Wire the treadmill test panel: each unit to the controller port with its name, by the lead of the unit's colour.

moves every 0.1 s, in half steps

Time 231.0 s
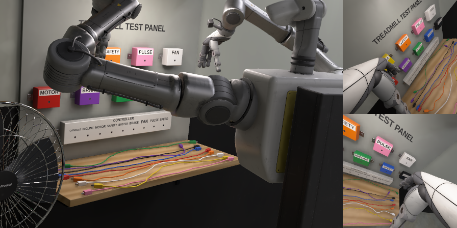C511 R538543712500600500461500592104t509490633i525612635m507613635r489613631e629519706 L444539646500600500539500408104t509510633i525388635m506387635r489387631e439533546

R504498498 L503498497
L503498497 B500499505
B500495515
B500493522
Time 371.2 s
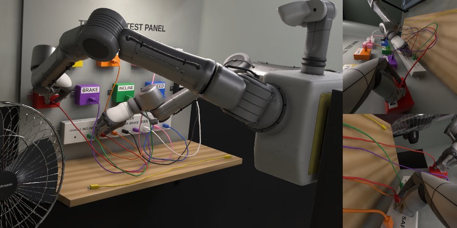C511 R445614702448572546433500425007t516534634i517568635m507547575r489544570e567543703 L404579662452572550428500430003t517463633i518436635m507452567r489453560e459513556

R517484491t499493501m500500502 L513486493t499504500i499498499e495512487
R524472481t499497500i499502500m500500502r500500501 L517480485e498506482
R540460466t500501500m500500502 L528474477i500498500m500500501e501500470
R557452455t500502500i500499500m500500502 L537470466t500501501i500498501m500500502r500502505
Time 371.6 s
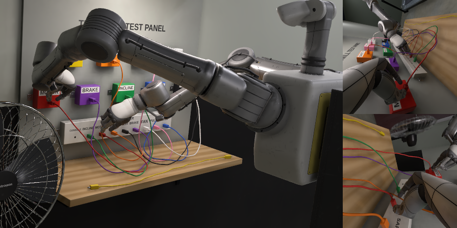C511 R451608697448572546433500425012t515531634i516571636m507547577r489544571e571537706 L408576658451572550428500430007t516466633i517433635m507452568r489453560e460513550

R573450440t500502500m500500502 L548472455t500501501m500501508
R586452430m500500502 L559478443t500501501m500501505r500501506
R594458427499506499500t500501500i500499500m500500502 L563486442500492500500i499500500m499501508r500501506
R596462428499518499500 L558492450500480500500t500501500m499500506
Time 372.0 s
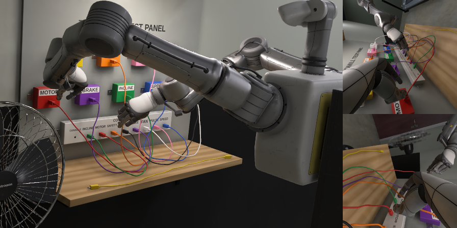C511 R468599683449572548431499428010t515532634i516569636m507547580r489544571e582526712 L419572647449571548432499427008t516467634i517432635m507453576r489456569e463508534

R599468439500532497500e518446498 L550498459499470499500r500501503
R599474462501542499500e510446490 L544500465499464499500m500500502r500501502
R599482489501548499500e507458490 L543502469500462500500m500500501
R594490512501552499500e507468493 L542498476503462500500
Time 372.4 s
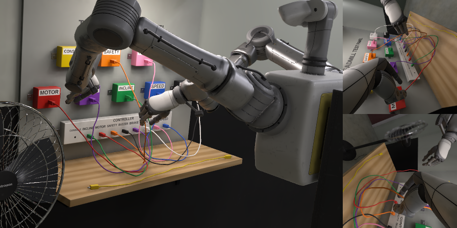C511 R489594677466572561413500451010t516532634i516569636m507547580r489544571e586516712 L428573639438571533453500412009t516468634i516432635m507453580r489457571e469502525

R586498532501552499500e507478496 L539502476501462501500e512488484
R576504547501552499500e506486497 L537510475499462501500e502508483
R568506553501552499500e503492500 L539520471496462499500e495516490
R564506558501552499500e503496500 L536516476499462501500e490516502
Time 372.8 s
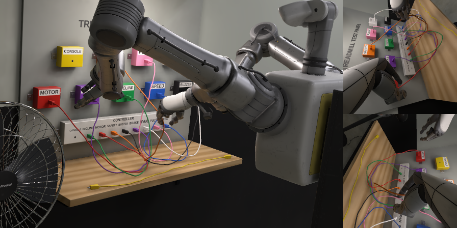C511 R505594687490572569401499486010t516532634i516569636m507547580r489544571e588513712 L435575633432572515479500402009t516468634i516432635m507453580r489457571e471502521

R563506559501552499500e501498501 L533518479499462501500e486516515
R561508561501552499500e501500501 L533518482500462500500e482514525
R562508559501552499500e501504501 L535522486501462501500e480514536
R562508559501552499500e504506504 L534526488500462503500e476516549
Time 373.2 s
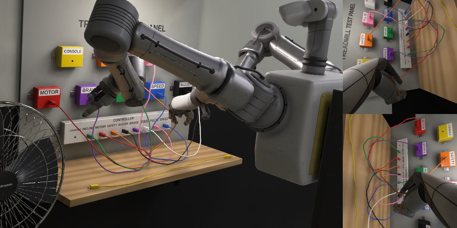C511 R517595698512572568402500518010t516532634i516570636m507547580r489544571e590512713 L440579629430571499503501400009t516468634i516432635m507453580r489457571e468505525

R564508560501552499500e507508507 L532530489499462501500e476512560
R565508565501552499500i500498499e512506508 L531532491499462501500
R567510566501552499500i500497499 L530536495499462501500
R571512567501552499500i501495499 L530540498499462501500
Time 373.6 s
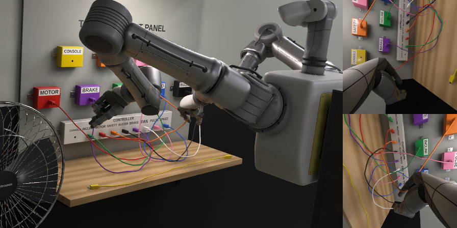C511 R531596711538572559417499555013t516532635i516575636m507548581r489544571e594513715 L447588626434571477534501406009t516468634i516432635m507453580r489457571e463507538

R578516571501552499500i501493499m499499499 L531548499499466501500
R587520577500552497500i501489499e532516519 L535558500499474501500e477550577
R598532582500552497500i501486498e537520522 L540568502499482501500e473572566
R611544586500552497500i501483498e546528527 L541580503e479574560
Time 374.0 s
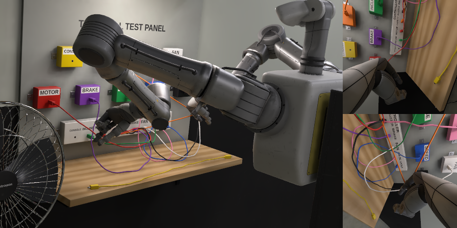C511 R541597722552571547435497576015t516532635i517580637m506547580r489544571e599514719 L452599624438571466549501413009t516468634i516432635m507453580r489457571e458516554

R627566585498542496500i500479497e559542534 L540580507e484564557
R601570565499520501500i499499500m501500500e555544530 L537576510e490560551
R566576543i499505501e535548522 L519574504e494556544
R536578529i499506501e516552515 L501570501e495550534
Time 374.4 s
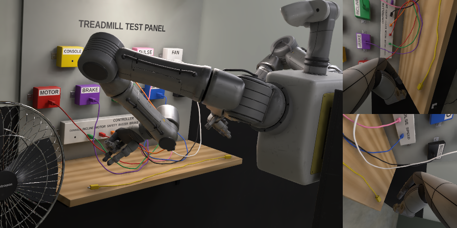C511 R565615738561571535451499587008t516532635i517566635m507547580r489544571e612523725 L459618628438570465549501413009t516468634i516432635m507453580r489457571e456529566

R513572524e499550510 L493558504e499540530
R501560520i500502500 L493544507
R496540513 L497526509
R499520507 L499512504
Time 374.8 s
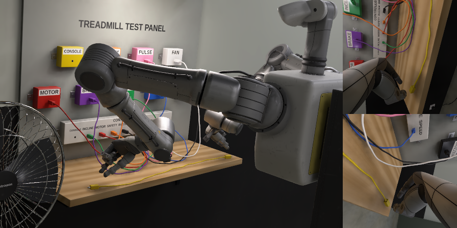C511 R565626742562571535451499587009t516533635i517568635m507547580r489544571e611532726 L457626629438570465549500413009t516468634i516432635m507453580r489457571e456536570

R501506501
hold
L501498499
hold
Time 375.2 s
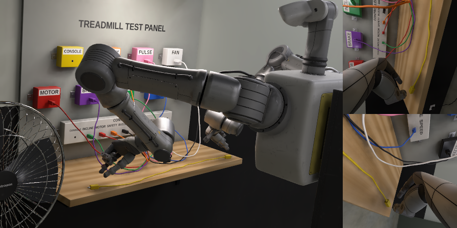C511 R565627742561571535451499587009t516533635i517568635m507547580r489544571e611533727 L457627629438571466549501413009t516468634i516432635m507453580r489457571e456536570

hold
hold
R501498499
R500498497 L500498497
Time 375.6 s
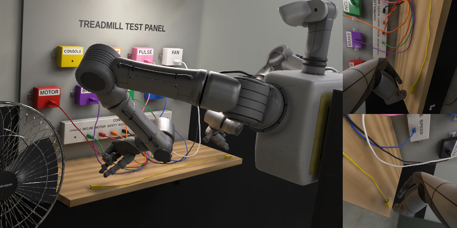C511 R565627742561571535451499587009t516533635i517568635m507547580r489544571e611533727 L457627629438571466549501413009t516468634i516432635m507453580r489457571e456536570

hold
hold
hold
hold
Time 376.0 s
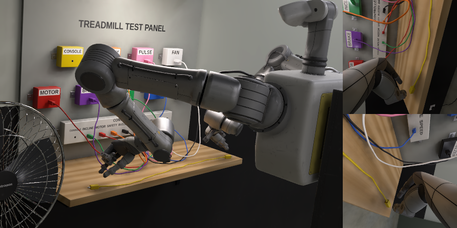C511 R565627742561571535451499587009t516533635i517568635m507547580r489544571e610533726 L457627629438571466549501413009t516468634i516432635m507453580r489457571e456536570

hold
hold
hold
R511508505 L493508493e497520486
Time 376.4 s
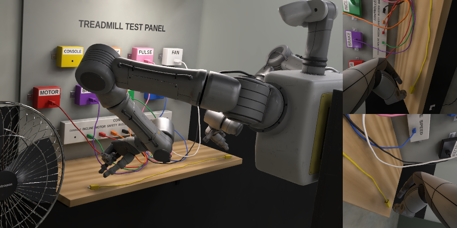C511 R565627742561571535451499587009t516533635i517568635m507547580r489544571e610533726 L457627629438571466549501413009t516468634i516432635m507453580r489457571e456536570

R520518511 L483518489e494534472
R523526514 L477528486
R522528512500498500500 L478530488
R517530508 L486530489
